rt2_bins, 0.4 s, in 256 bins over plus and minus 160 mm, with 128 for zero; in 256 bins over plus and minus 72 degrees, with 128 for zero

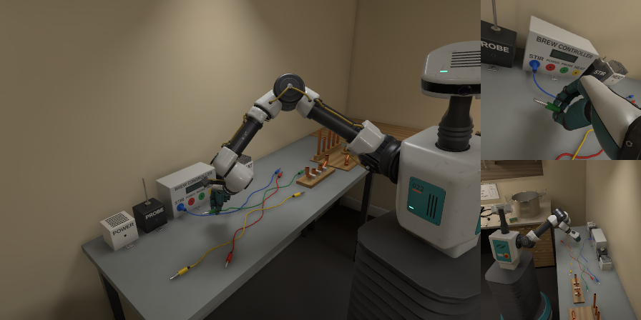R 462 -507 75, 19 -13 -97, -14 -99 10, 8, tips 15 34 124, 24 58 126, 6 56 125, -10 40 60, -21 39 54. Base. Camera 788 343 661, -42 -82 -40, -88 47 -4

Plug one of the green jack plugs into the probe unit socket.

0 93 121 140 133 116 78 255 128 128 128 128 128 128 128 128 128 128 129 127 128 129 127 128 128 128
